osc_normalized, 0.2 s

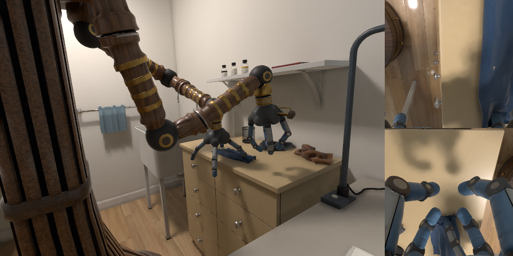R 635 -272 255, 17 0 -99, -69 71 -12, 48, tips 0 -34 178, 34 0 179, 0 34 178, -34 0 179. L 564 -27 144, 14 11 -98, 70 69 18, 195, tips 0 137 159, 138 0 162, 0 -138 162, -138 0 162. Base. Camera 0 -781 494, 48 86 -18, 86 -50 -7

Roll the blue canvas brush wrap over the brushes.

[0.000, 0.000, 0.000, 0.000, 0.000, 0.000, 0.50, 0.000, 0.000, 0.000, 0.000, 0.000, 0.000, 0.000, 0.000, 0.000, 0.000, 0.000, 0.000, 0.007, -0.004, 0.048, 0.000, 0.000, 0.000, -1.00, 0.000, 0.000, 0.000, 0.000, 0.000, 0.000, 0.000, 0.000, 0.000, -0.004, 0.007, -0.003, 0.000, 0.000, 0.000]
